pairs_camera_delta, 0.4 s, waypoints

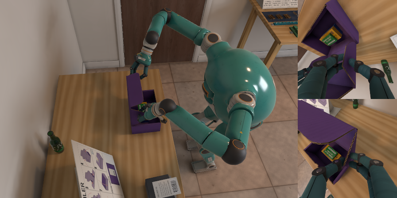R -68 -114 1340, -36 88 30, -76 -47 45, 5, tips 0 -10 144, 12 13 146, -12 11 146. L -37 74 1195, -49 17 86, -55 71 -45, 5, tips 0 12 143, 12 -11 146, -12 -10 145. Base. Camera 1172, 3 -62 -79

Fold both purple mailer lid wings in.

R: position x=+11 y=+11 z=-7 rotation rx=-3.6 ry=-12.3 rz=-9.2 grip=+25 thumb thumb_x=+0 thumb_y=-18 thumb_z=+1 index index_x=+0 index_y=+11 index_z=+0 middle middle_x=+0 middle_y=+11 middle_z=+1 | L: position x=+8 y=-13 z=+11 rotation rx=+2.6 ry=+5.6 rz=+15.1 grip=+26 thumb thumb_x=+0 thumb_y=+15 thumb_z=+2 index index_x=+0 index_y=-15 index_z=+0 middle middle_x=+0 middle_y=-12 middle_z=+2 | base forward=+0 left=+0 turn_left=+0.0
